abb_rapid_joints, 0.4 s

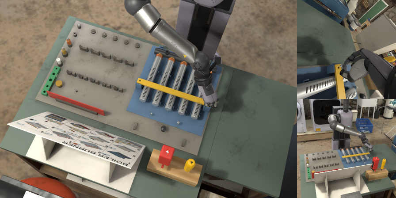R joints 101 15 68 96 -108 -40 49, 491 141 88, -2 3 -100, 71 70 1, 0, tips 15 31 91, 15 47 92, 5 38 53, -8 36 47. Torso joints 820. Base. Camera 1071 61 1344, -37 -11 -92, -33 94 3
MoveAbsJ [101.3,14.9,68.2,95.6,-108.2,-40.2,49.5], vmax, fine, tool0;
g_MoveTo 0.0;
Set_thumb [14.7,31.1,90.5];
Set_index [15.4,47.4,91.8];
Set_middle [5.3,38.0,52.7];
Set_ring [-8.4,36.0,46.8];
Set_torso [819.7];
Set_base [0.0,0.0,0.0];

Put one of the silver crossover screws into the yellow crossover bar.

MoveAbsJ [101.3,14.6,67.7,96.2,-110.4,-40.3,51.2], vmax, fine, tool0;
Set_thumb [15.5,37.7,87.2];
Set_index [16.5,42.2,89.3];
Set_middle [5.3,38.0,52.6];
Set_ring [-8.4,36.0,46.7];
